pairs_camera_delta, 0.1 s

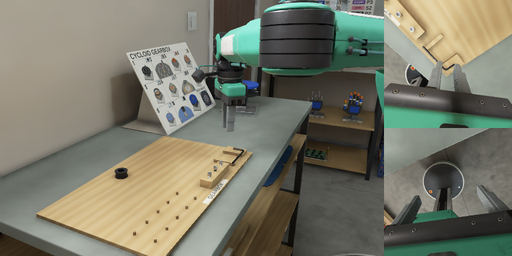R 498 -383 1157, 0 95 32, 62 -25 74, 110. L 98 -8 920, 0 94 33, -24 -32 91, 22. Base. Camera 403, 0 -94 -33

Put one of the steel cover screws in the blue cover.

R: position x=+0 y=+0 z=+0 rotation rx=+0.1 ry=+0.0 rz=+0.0 | L: position x=-10 y=+20 z=-37 | base forward=+0 left=+0 turn_left=+0.0
